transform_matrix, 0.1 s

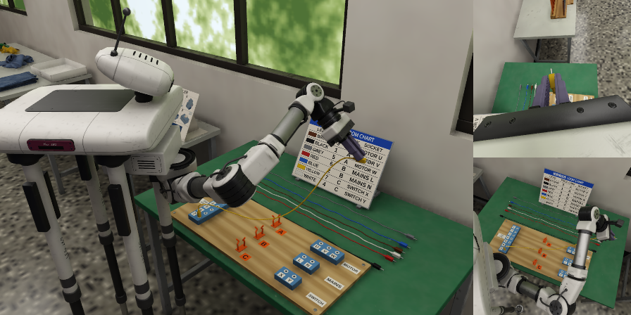R 804 -29 496, 65 -29 -70, -41 -91 -1, 12. Base. Camera 608 -1119 1080, -13 87 -48, 99 12 -5
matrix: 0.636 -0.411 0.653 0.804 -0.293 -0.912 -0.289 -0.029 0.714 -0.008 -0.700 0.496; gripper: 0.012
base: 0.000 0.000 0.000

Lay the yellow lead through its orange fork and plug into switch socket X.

matrix: 0.652 -0.378 0.657 0.771 -0.266 -0.926 -0.269 -0.072 0.710 0.001 -0.705 0.497; gripper: 0.000
